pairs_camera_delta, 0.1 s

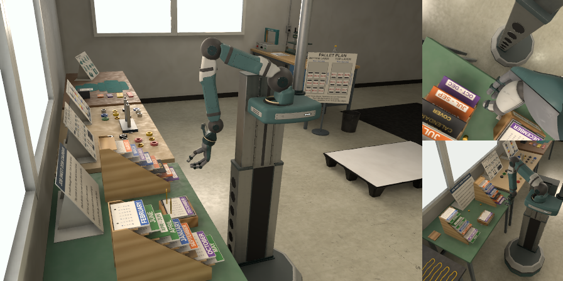R -101 111 1762, -85 51 9, 50 74 45, 15, tips 15 32 124, 21 62 125, 4 62 125. Base. Camera 1750, 2 -92 -38

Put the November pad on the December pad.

position x=+0 y=+0 z=-1 rotation rx=+0.1 ry=+0.0 rz=+0.0 grip=+1 thumb thumb_x=+0 thumb_y=+0 thumb_z=-1 index index_x=+0 index_y=+0 index_z=+0 middle middle_x=+0 middle_y=+0 middle_z=-1 | base forward=-41 left=+0 turn_left=+0.0
